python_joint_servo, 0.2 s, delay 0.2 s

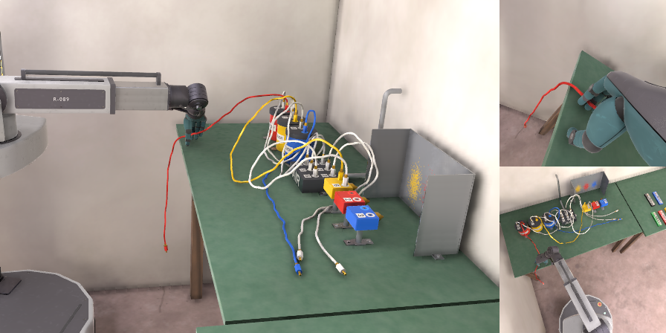R joints -27 87 148 40 -81 -75, 554 399 825, -11 3 -99, -16 99 5, 42, tips 15 19 122, 21 77 123, 4 76 123, -12 76 120, -27 77 107. Torso joints 549. Base. Camera 1000 -1480 1518, -11 92 -38, 99 14 5
arm.servo_j([-0.471, 1.521, 0.148, 0.697, -1.414, -1.306])
arm.gripper.move(0.042)
arm.move_thumb(0.015, 0.019, 0.122)
arm.move_index(0.021, 0.077, 0.123)
arm.move_middle(0.004, 0.076, 0.123)
arm.move_ring(-0.012, 0.076, 0.120)
arm.move_little(-0.027, 0.077, 0.107)
torso.move(0.549)
base.move(0.000, 0.000, 0.000)

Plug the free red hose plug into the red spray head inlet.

arm.servo_j([-0.471, 1.521, 0.148, 0.698, -1.413, -1.305])
arm.gripper.move(0.041)
arm.move_index(0.021, 0.079, 0.122)
arm.move_middle(0.005, 0.073, 0.122)
arm.move_ring(-0.012, 0.077, 0.120)
